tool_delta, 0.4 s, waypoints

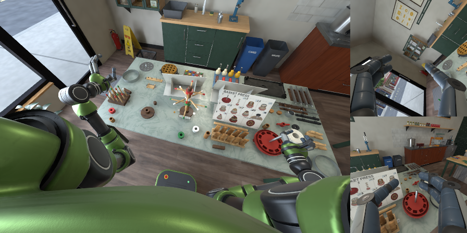R 613 553 212, 69 18 70, 73 -10 -68, 41, tips 0 -29 144, 12 29 146, -12 29 146. L -348 378 526, 4 -15 99, 41 91 12, 69, tips 0 44 146, 12 -43 147, -12 -43 147. Base. Camera 1009, 0 86 50, 100 0 0

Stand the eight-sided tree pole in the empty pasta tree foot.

R379502565485446538506t500496501i500503500m500503500 L499500501t500501500i500500500m500500500
